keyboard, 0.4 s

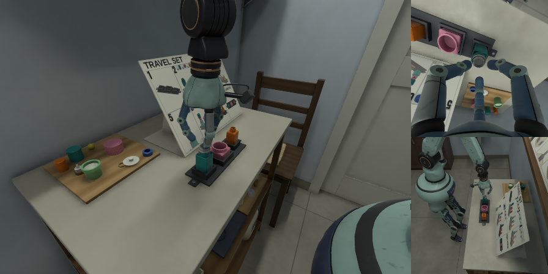R -4 230 389, -3 100 3, -70 0 -71, 34, tips 0 -25 147, 22 13 147, -22 12 147. Base. Camera 1144, 1 50 86, 100 -1 0

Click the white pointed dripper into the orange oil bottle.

> a85 r1 s3 k1 e5 l1
